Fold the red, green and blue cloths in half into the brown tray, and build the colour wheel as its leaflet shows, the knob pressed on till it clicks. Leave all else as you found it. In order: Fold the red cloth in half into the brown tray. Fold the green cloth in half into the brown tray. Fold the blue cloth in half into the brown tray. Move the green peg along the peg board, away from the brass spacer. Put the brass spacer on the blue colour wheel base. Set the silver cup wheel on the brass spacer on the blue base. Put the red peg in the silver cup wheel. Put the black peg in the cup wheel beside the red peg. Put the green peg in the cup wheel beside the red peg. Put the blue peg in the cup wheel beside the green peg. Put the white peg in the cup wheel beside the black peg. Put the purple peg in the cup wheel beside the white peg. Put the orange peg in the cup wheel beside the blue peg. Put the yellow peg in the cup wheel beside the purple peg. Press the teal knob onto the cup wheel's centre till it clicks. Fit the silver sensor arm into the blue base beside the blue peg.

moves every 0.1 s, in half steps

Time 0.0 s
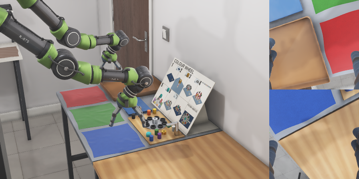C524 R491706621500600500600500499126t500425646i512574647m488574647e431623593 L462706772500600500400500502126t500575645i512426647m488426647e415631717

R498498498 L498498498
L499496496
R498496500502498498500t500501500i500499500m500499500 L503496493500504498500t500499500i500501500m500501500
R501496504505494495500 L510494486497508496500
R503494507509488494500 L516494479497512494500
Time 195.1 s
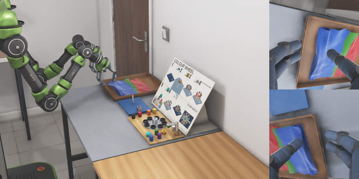C524 R460714763523597508406524477040t500471645i512527646m488528647e377720715 L444713817526596508583474549045t500532645i512469647m488469646e348719799

R478494427501520506500 L486482513488470492500t500504500i500497500m500496500
R478492425501520506500 L486480515488468492500m500497500
R478494425501520506500 L486480515488466492500t500504500i500496500m500496500
R479492422501520508500 L488480514491466494500i500497500
R479494422501522508500 L488480514491466494500t500503500i500496500m500496500
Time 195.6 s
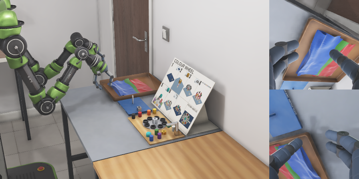C524 R455713746520598506402520491040t500471645i512527646m488528647e375722709 L441709820530595506567474570054t500536645i512465647m488465646e349718800

R479494422501522508500 L488480512488468492500
R477494423499520506500 L486480513488468492500t500504500i500496500m500496500
R477492423499520506500 L486480515488468492500t500503500
R478492425499520506500 L486480515490466492500t500504500i500496500m500496500
R480492424501522508500 L486480515488466492500
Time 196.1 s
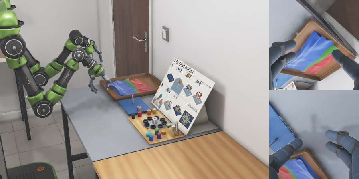C524 R451712729515599505401515507040t500471645i512527646m488528647e373723704 L439705823534594506546477586063t500540645i512461647m488461646e351717800

R479492422501522508500 L486482515489468494500t500504500i500496500m500497500
R479494422501520506500 L486480515489468494500
R478494425501520506500 L486480515489468494500t500503500i500496500m500497500
R479494429499520506500 L488480512490468492500t500502500
R482492434499518506500 L488482512491470494500t500502500m500497500
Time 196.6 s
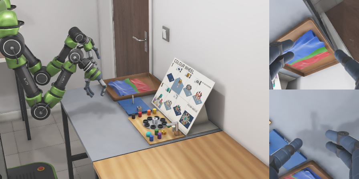C524 R447710712511599504403510523040t500471645i512527646m488528647e372724700 L436701826538592507522484596071t500545645i512456647m488457646e354716800

R483494444499516506500 L490486510493476495500
R487494454501512504500 L492488510493480495500i500499500
R490496467500508502500 L495492507495486497500t500501500
R492496479500506502500 L495494505
R494498491 L496496503498496498500
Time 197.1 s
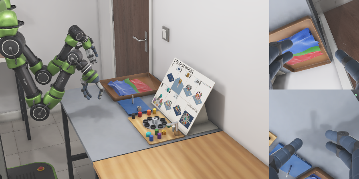C524 R445710703508600504405507531040t500471645i512527646m488528647e372724698 L435698828540591509508487599074t500546645i512455647m488455646e356715801

R497498496
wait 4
R498500502 L496500501
hold
hold
hold
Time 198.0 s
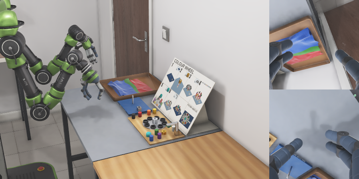C524 R445710703508600504405506532040t500471645i512527646m488528647e372724698 L435698828540591508507488599074t500546645i512455647m488455646e355715801

hold
B500496500
B500490500
B500483500
R499500494500500500500 B500476500
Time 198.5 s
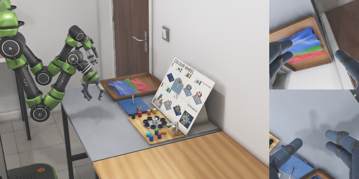C524 R446709699508600503405507532040t500471645i512527646m488528647e374724694 L436698824540591508507488599074t500546645i512455647m488455646e357715798

B500469500
B501462500
B501456500
B501451500
B500446500
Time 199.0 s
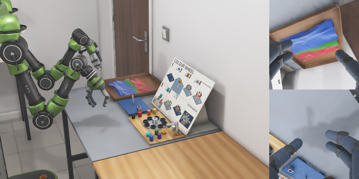C524 R455710677508600503405507532040t500471645i512527646m488528647e381724675 L445698803540591508507488599074t500546645i512455647m488455646e365715778

B500441500
B501437500
B501433500
B501431500
B501429500
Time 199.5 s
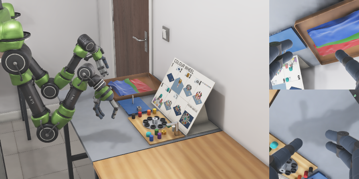C524 R467710645508600503405506532040t500471645i512527646m488528647e394724643 L458698770540591508507488599074t500546645i512455647m488455646e377715747

B501428499
B500427500
B500427500
B501427500
B501429500
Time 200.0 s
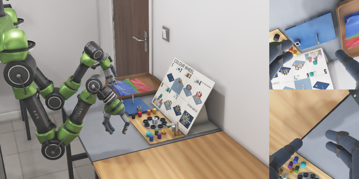C524 R481710608508600503405506532040t500471645i512527646m488528647e408724607 L472698734540591508507488599074t500546645i512455647m488455646e391715711

B501432500
B500435500
B500438500
B500442500
B501447500
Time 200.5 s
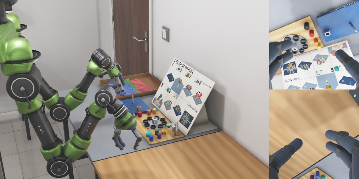C524 R494710577508600503405506532040t500471645i512527646m488528647e420724576 L484698702540591508507488599074t500546645i512455647m488455646e404715679

B501453500
B501459500
L497500505500500500500 B500465500
B500471500
B500478500
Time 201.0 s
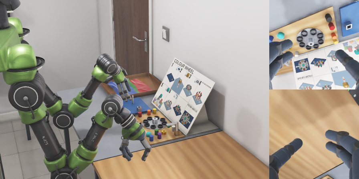C524 R501710559508600503405506532040t500471645i512527646m488528647e428724556 L491698685540591508507488599074t500546645i512455647m488455646e411715659

B500485499
B500493500
hold
hold
hold
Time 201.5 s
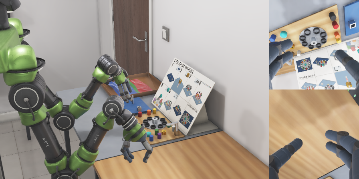C524 R502709558508600503405507532040t500471645i512527646m488528647e430724552 L492699683540591508507488599074t500546645i512455647m488455646e413715656

hold
hold
hold
hold
hold
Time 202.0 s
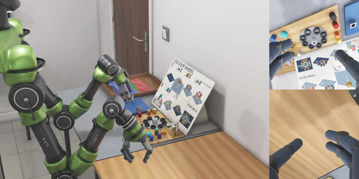C524 R502710557508600503405506532040t500471645i512527646m488528647e429724552 L492698682540591508507488599074t500546645i512455647m488455646e413715656

L502500498500502500500
L507500495500504502500t500499500i500501500m500501500
L516500489501506506500t500496500i500503500m500504500
L524500485501510508500t500497500m500503500
L535504479502514512500t500493500i500505500m500505500
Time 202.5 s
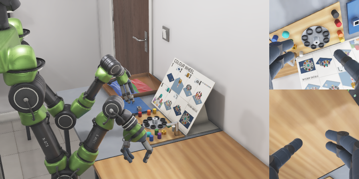C524 R502710557508600503405506532040t500471645i512527646m488528647e429724552 L495699680537593507512488599069t500543645i512457647m488458646e415714655

L544506474503518514500t500497500i500503500
L553510468503522516500t500495500i500504500m500504500
L559514465503524516500t500489498i500509499m500510499
L559516465503524518500t500498500i500501500m500501500
L558518463503524518500t500492499i500507500m500507500
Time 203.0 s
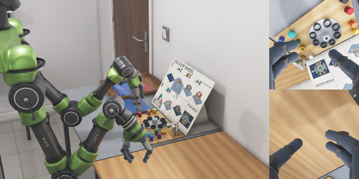C524 R502710557508600503405506532040t500471645i512527646m488528647e429724552 L508702674525597504529488595053t500535645i512464646m488465646e423709653

L558518463503526518500t500501501i500502501m500501501
L556522463503526518500t500494500i500505500m500505500
L556524463503526516500t500499501m500502500
L554526463501524516500t500495499i500504499m500504499
L554528463499524514500t500488497i500510498m500510498
